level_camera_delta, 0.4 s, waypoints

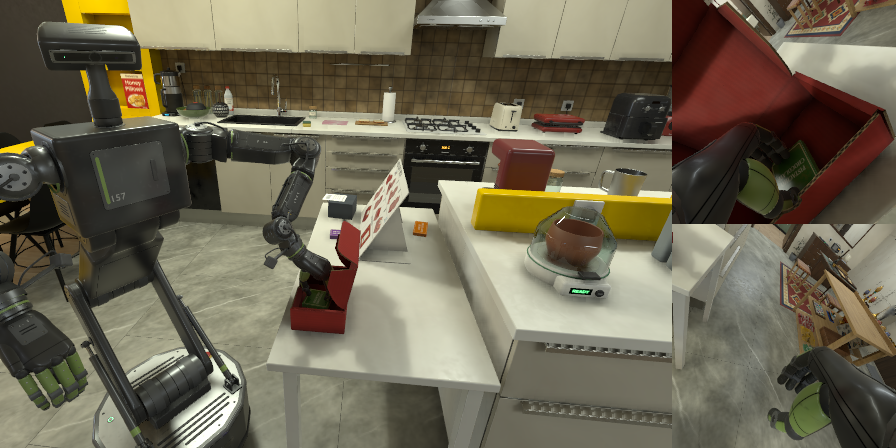R -443 508 424, 0 100 0, 89 0 -46, 33, tips 15 23 124, 21 71 125, 4 71 125, -12 72 121, -27 74 109. L -39 623 839, 6 99 13, -96 2 26, 40, tips 14 -19 124, 21 -74 125, 4 -74 125, -13 -74 122, -28 -76 109. Base. Camera 1394, 1 43 90, 100 -2 0

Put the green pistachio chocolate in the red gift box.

R500500500500500500501t500500500i500499500l499500500 L515501530499480503499t501500500i500500499m500500500r500501500l500500500 B500500500
